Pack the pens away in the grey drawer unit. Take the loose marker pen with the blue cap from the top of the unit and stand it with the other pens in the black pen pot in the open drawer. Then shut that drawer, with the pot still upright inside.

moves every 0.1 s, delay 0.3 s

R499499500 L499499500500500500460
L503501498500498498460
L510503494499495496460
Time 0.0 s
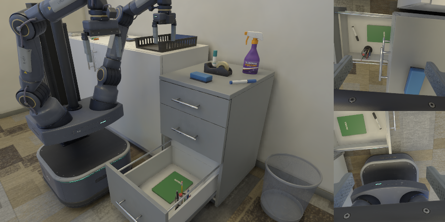C526 R444542446500600500430500428110e373513461 L497539528500600500569500572110e439511571

R499500500 L518506489497491492500
L525508485496488489460
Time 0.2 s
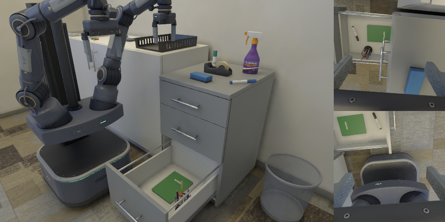C526 R444542446500600500430500428110e373513461 L497539528500600500569500572110e439511571

L529509482496487488461
L530509482497487488500
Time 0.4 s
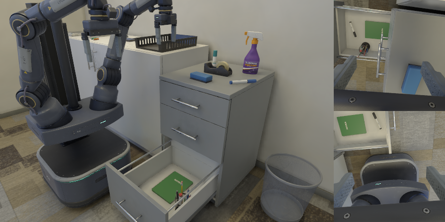C526 R444542446500600500430500428110e373513461 L500540526504600499566498575090e440511570

L531509482496486487500
L530509483496486487500
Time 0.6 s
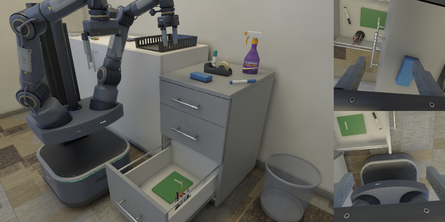C526 R444542446500600500430500428110e373513461 L506542523512599497558495581066e440511570

L529509483496486488500
L530509482496486487500
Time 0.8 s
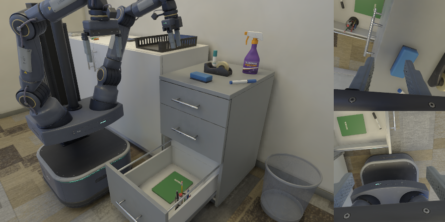C526 R444542446500600500430500428110e373513461 L513544519521598497549492587044e442511568

L529508484496487487500
L529508484496487487500
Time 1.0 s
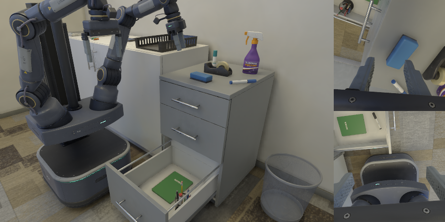C526 R444542446500600500430500428110e373513461 L519546515530595497539491592044e443511566

L529508484496486488500
L529508483496486487500
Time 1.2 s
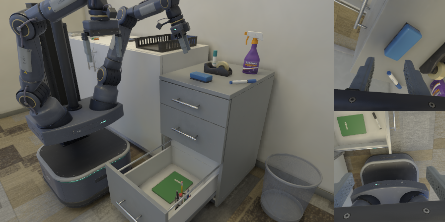C526 R444542446500600500430500428110e373513461 L526548511539592498529490595044e445512564

L530508484496486487500
L530508484496487487500
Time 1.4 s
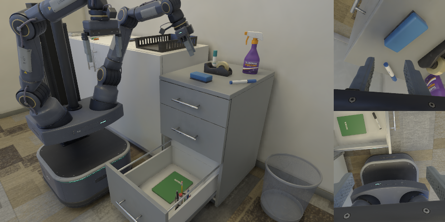C526 R444542446500600500430500428110e373513461 L532550508547588499519491598044e447512561

L532511485496487488500
L536516487497487488500
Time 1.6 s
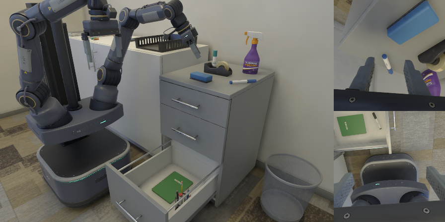C526 R444542446500600500430500428110e373513461 L539552505554584502507492599044e450513558

L535519491497489490500
L530520495498493493500
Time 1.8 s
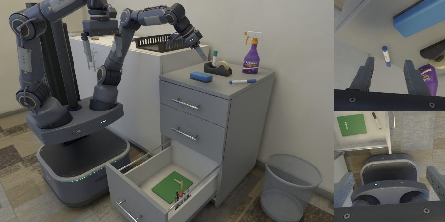C526 R444542446500600500430500428110e373513461 L545554501561579506497495600044e452514553

L522516499499496496500
L515512501
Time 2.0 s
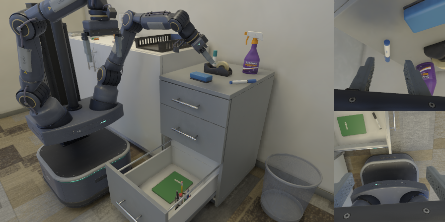C526 R444542446500600500430500428110e373513461 L553558499567574510487498599044e456516548

L509507502
hold
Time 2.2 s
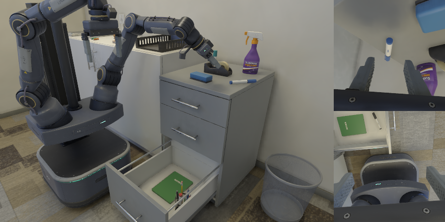C526 R444542446500600500430500428110e373513461 L559563498569572512483499599044e459519543

hold
L499499500
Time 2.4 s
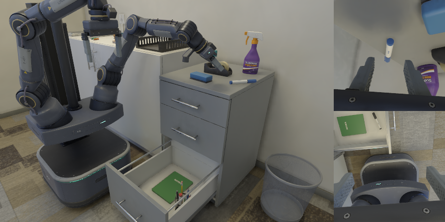C526 R444542446500600500430500428110e373513461 L562565498569571513482500598044e461521541

hold
L499499500
L498498500
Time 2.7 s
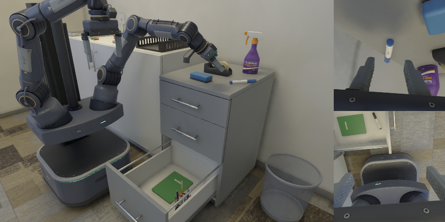C526 R444542446500600500430500428110e373513461 L563566498569571513482500598044e462521541

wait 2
L500500501
L504504502
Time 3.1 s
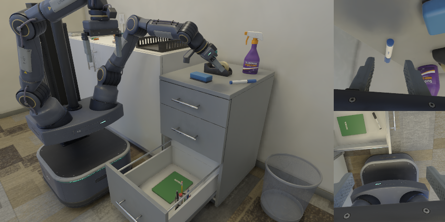C526 R444542446500600500430500428110e373513461 L563565498569571513482500598044e462521541

L510510503
L517517504
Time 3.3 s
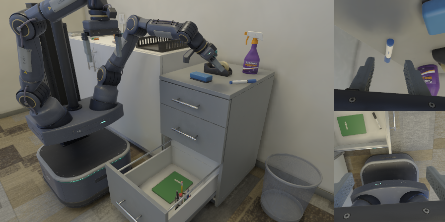C526 R444542446500600500430500428110e373513461 L562565498569571513482500598044e462521541

L522521504
L524523505
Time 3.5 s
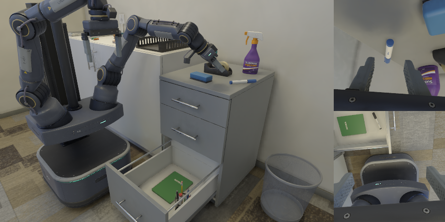C526 R444542446500600500430500428110e373513461 L564567499569571513482500598044e462521541

L522522504
L519520504
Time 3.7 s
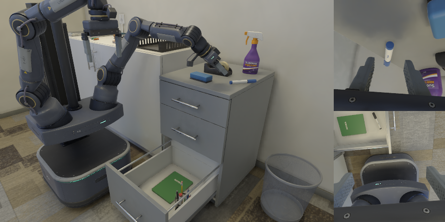C526 R444542446500600500430500428110e373513461 L568571500569571513482500598044e464523540

L515514503
L510509502
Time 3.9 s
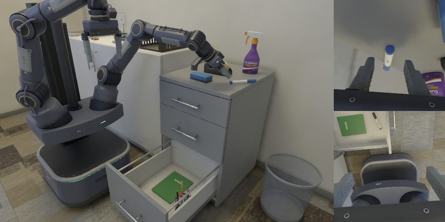C526 R444542446500600500430500428110e373513461 L573576501569571513482500598044e468526539

L506506501
hold
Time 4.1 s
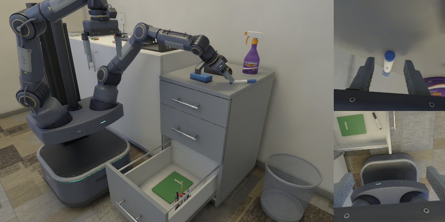C526 R444542446500600500430500428110e373513461 L577580501569571513482500598044e471529537

L500500501
L499499501
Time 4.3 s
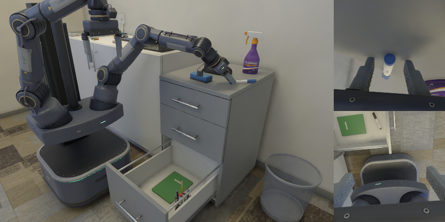C526 R444542446500600500430500428110e373513461 L579582502569571513482500598044e473531537

L499499500500500499460
L499499500500500499460
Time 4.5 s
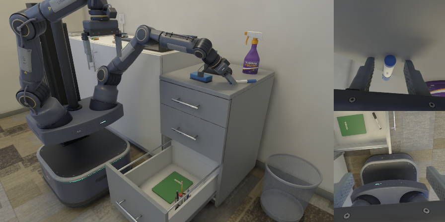C526 R444542446500600500430500428110e373513461 L580583502569571513482500598044e473532536

L499498500500500500460
hold
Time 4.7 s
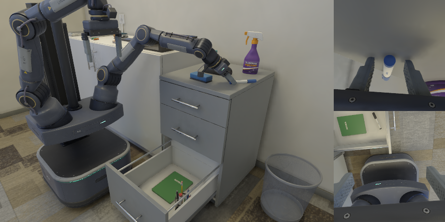C526 R444542446500600500430500428110e373513461 L580583502569571513482500598044e473532537

L499499500500500500465
hold
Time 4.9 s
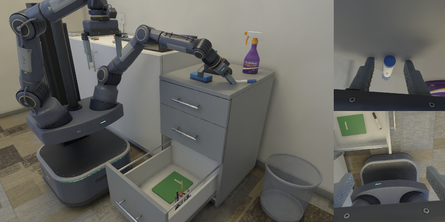C526 R444542446500600500430500428110e373513461 L580583502570570513482500598042e473532537

hold
hold
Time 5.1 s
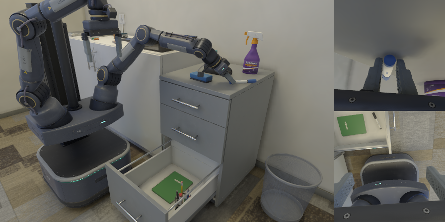C526 R444542446500600500430500428110e373513461 L580583502569571513482500598016e473532537

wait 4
R498506499500500498460 L497486498501501500500
R497514497500500497460 L495471496503503500500
R495519495501501497460 L491455493505505500500
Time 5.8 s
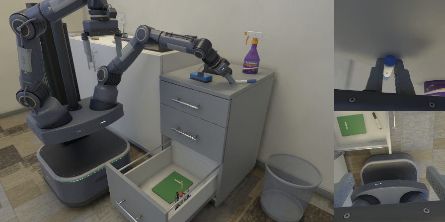C526 R444542446500600500430500428110e373513461 L580583502570571513482500598015e473532537

R496522495501501496500 L488449489508508500500
R496525494500501495460 L483454483511510500500
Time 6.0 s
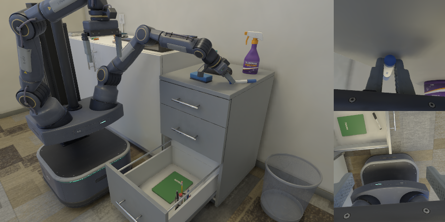C526 R444543446501600500430500428110e371512461 L580581502569571513483499599015e473532536

R495528493500501495460 L479465478513512500500
R495530492501501494470 L476480474513513500500
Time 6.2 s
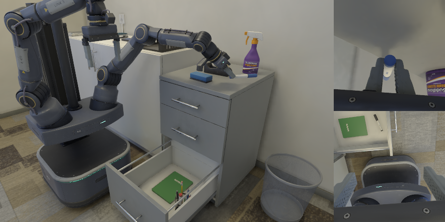C526 R443547445503600500430502429095e368511460 L578573500570570513486496599015e472530536

R495530493501501494500 L474491473514514500500
R495530493501501494500 L474497473514514500500e490494495
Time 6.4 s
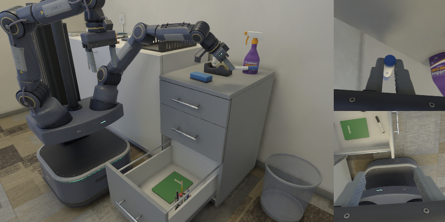C526 R443553444506600500430505429066e364511460 L575563497571570513494488599015e470529535

R496531493500501494500 L474499472514514500500e491495495
R496531493500501494500 L474499473514514500500e491496493
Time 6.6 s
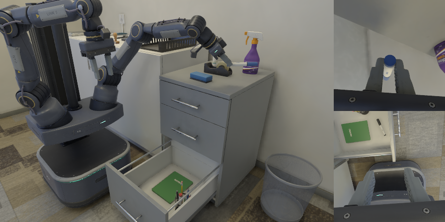C526 R442559442510599501429508430037e360510459 L570558492572569513503479598015e467528533

R495531493500501495500 L473499472514514500500
R495530492501502495500 L473499473513513500500
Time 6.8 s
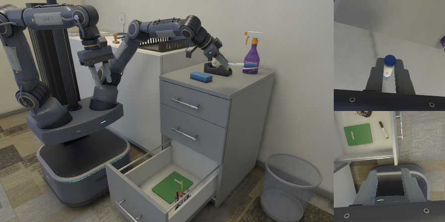C526 R441566441514599502429511430036e356510458 L565557486573567512513469594015e465526532

R495529493501501494500 L474499472514513500500
R495530493501501494500 L474499473514514500500
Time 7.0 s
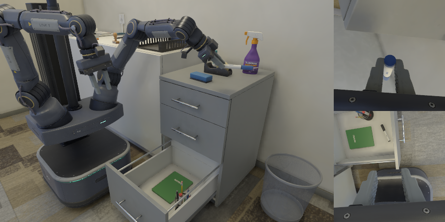C526 R440573439518598501429514431036e353509457 L560558480574566512523459588015e463525530

R496531493500501494500 L473499472514514500500
R496530493500501495500 L474499473513514500500
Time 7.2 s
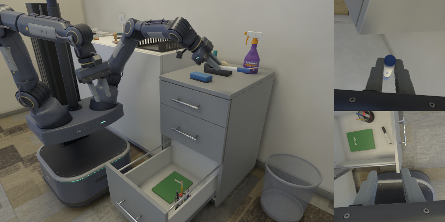C526 R439579437522598502429517432036e352510456 L554557474575565511531451581015e461524528

R495530493500501494500 L474499471514514500500
R495530493501501494500 L474499473514513500500
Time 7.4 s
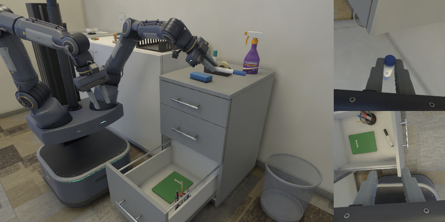C526 R438586436526597503429521432036e350510456 L549557468576564510539443572015e459524526

R496530493501501494500 L474499472514513500500
R496530493500501495500 L475500473514514500500
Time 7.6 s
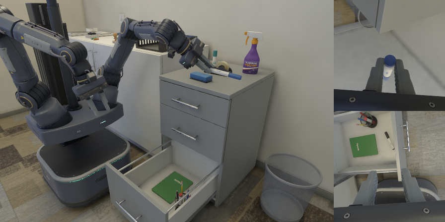C526 R438593434530595502430523433036e350510455 L543557462577563508546436562015e457524524

R496529493500502495500 L475501474514514501500
R495530493501502494500 L477503476513514500500
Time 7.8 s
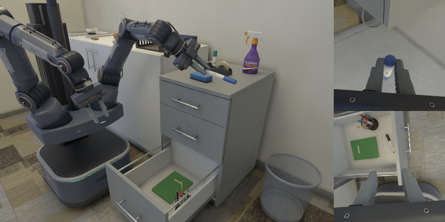C526 R437599433534594503430527433036e350510454 L538557456578563507552430550015e455524521

R495530493501501494500 L478505477513514500500
R496530493500501494500 L480508479514514500500
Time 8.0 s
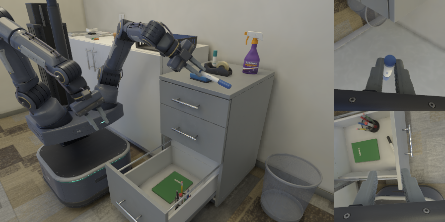C526 R436606431537593503431530434036e351511452 L533557450578562506556426537015e453525517

R496529493500501495500 L482510481514513500500
R496531493500501495500 L484514482514514500500
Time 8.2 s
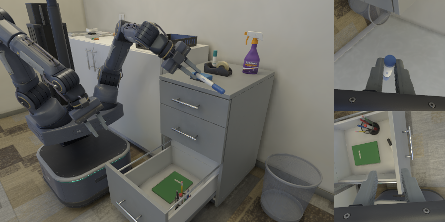C526 R435612430541591503431533435036e352512449 L528558445578562504560423523015e452525515

R496531493500501494500 L485517484514514500500
R497530494501501494500 L488519487514514500500
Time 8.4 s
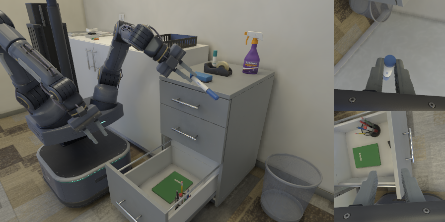C526 R435619428545589503433536436036e353514446 L524560440579562502561422509015e450526512

R497529494501501494500 L490521489513513500500
R498530495500501495500 L492524491513513501500e505506495
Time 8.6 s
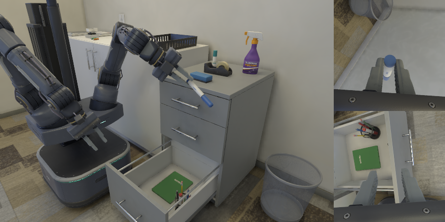C526 R434625426548588503433539436036e354517441 L520563436579562501562421494015e449527510

R500531495500501495500 L493527492514514501500e506507496
R502531496501501495500 L495530494514514500500e506507496
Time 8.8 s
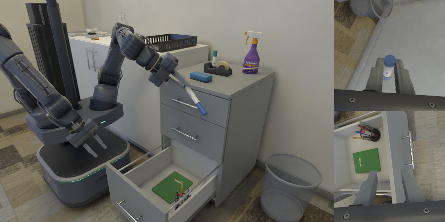C526 R433632425552585503435542437036e355521434 L517567433579562499560423480015e449528508

R503531496501501494500 L496533496514514500500
R504531498500501494500 L498535498514514501500
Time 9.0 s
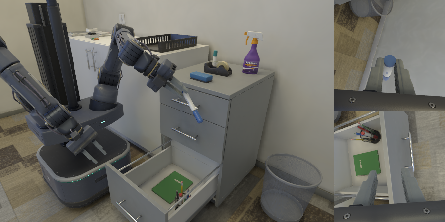C526 R433638424555583503436545438036e354526427 L516572430578562498558426467015e450529507

R505531499500501495500 L500536499514514501500
R507529500500501495500 L500536500513514500500
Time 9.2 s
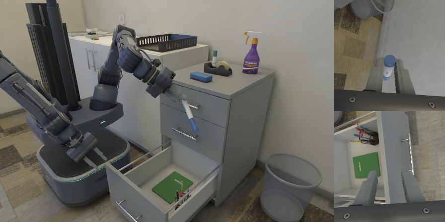C526 R433645423558581503437547438036e353534419 L515578429578563496554430454015e451530507

R508529500500501495500 L500537500513513500500
R509529501501501496500 L501537500514513500500
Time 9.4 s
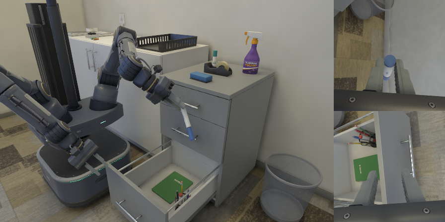C526 R434652422562579503439550439036e352543412 L514586428577563495549436441015e452532506

R510528502501501496500 L500537500514514500500
R509523503500501496500 L500536500513514500500
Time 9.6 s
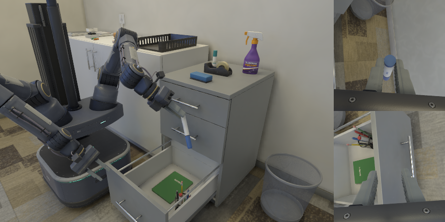C526 R436659422564577503440553440036e352552407 L514594428576564493542442430015e453533505

R508521503500501497500 L500536500513513501500
R508517502500501498500 L500534500512512501500
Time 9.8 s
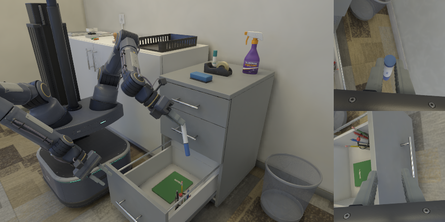C526 R437665422567575503441555440036e351561403 L514602428576565493535450421015e455536504

R507514502500501498500 L500527500510511500500
R506511502 L500521501508508500500
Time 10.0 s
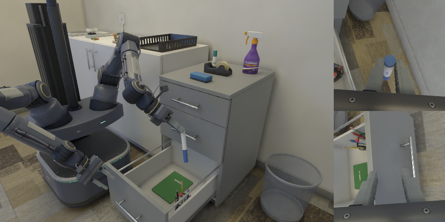C526 R439670422569573503443557441036e352569400 L514609427575566491527458413015e456538502

R505509502500500499500 L500514501505505500500
R503505502500500499500 L500507500503503500500
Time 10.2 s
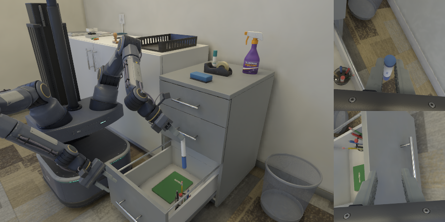C526 R441674423570572502443558441036e352574399 L514617427574567491519467408015e457541500

hold
L500499501
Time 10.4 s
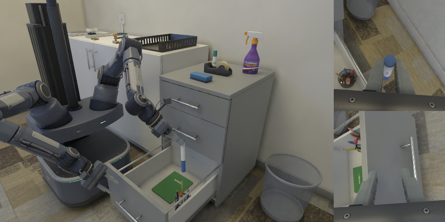C526 R442677423571571502443558442036e353578399 L514622427573568491513473405015e458543499

L500499501
hold
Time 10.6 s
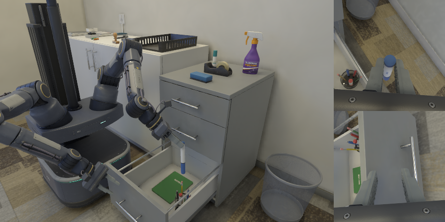C526 R443678423571570502444559442036e353580398 L515624427573568491511475404015e458544499

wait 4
R500501500 L500501501
R500506500e500508500 L500506501e503509501
R500514501e500516500 L500514501e503517501
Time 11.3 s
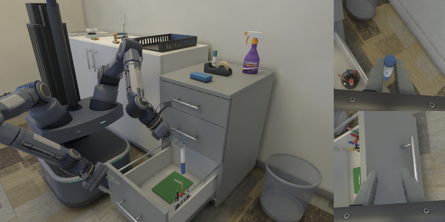C526 R443678423571570502444559442036e353581398 L515624427573568491510476404015e458544499

R500521501e500522500 L500521501e502523500
R500525500e500526500 L499525500e500525498
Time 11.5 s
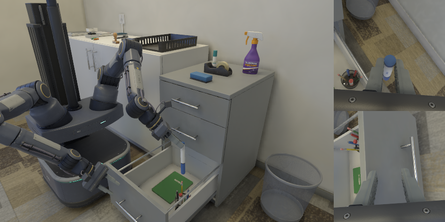C526 R443679423571570502444559442036e353581398 L515624427573568491510475404015e458544499

R500526500e500528499 L499527500e500526497
R499523500e500525500 L500524500e500524498
